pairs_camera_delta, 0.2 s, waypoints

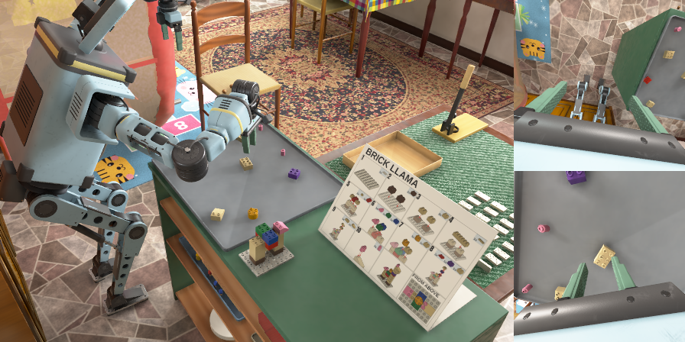R -24 -87 1634, 6 80 60, -40 57 -72, 43. L -314 -483 1771, 0 78 62, 54 52 -66, 110. Base. Camera 1036, 0 -78 -62

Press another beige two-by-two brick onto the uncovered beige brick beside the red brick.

R: position x=-11 y=-26 z=+44 rotation rx=+0.5 ry=+5.3 rz=+5.4 | L: position x=+0 y=+0 z=+0 rotation rx=-0.1 ry=+0.0 rz=+0.0 | base forward=+0 left=+0 turn_left=+0.0
